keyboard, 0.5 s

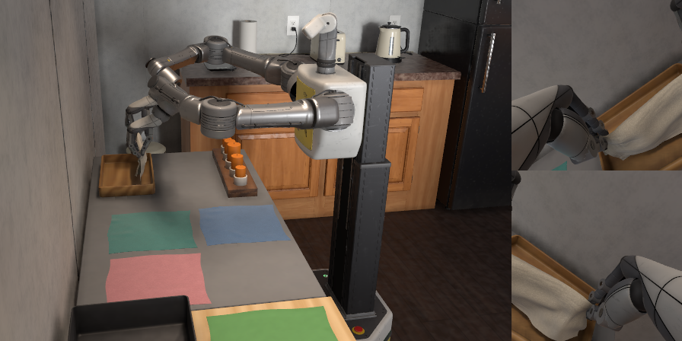R -431 711 2093, -10 99 -2, -97 -10 -21, 0, tips 17 43 134, 26 53 136, 5 53 134, -11 51 131. L -386 713 1896, -10 100 -2, 97 10 21, 0, tips 17 -41 134, 26 -54 136, 9 -54 135, -11 -52 132. Base. Camera 853, 1 38 93, 100 -3 0

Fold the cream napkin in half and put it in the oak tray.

R> a5 f17 s1 k1 L> d14 f16 w3
